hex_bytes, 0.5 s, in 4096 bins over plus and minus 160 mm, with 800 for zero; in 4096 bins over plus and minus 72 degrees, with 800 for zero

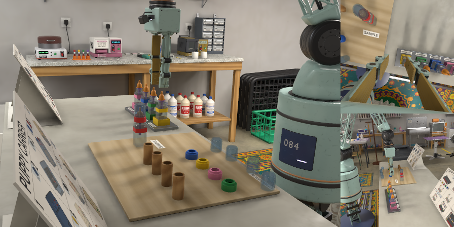R -31 224 1275, -2 100 -1, -46 0 89, 53. Base. Camera 418, 1 26 96, 100 -3 0

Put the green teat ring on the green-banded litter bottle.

8CE26791D7FC7F5715B33800800800
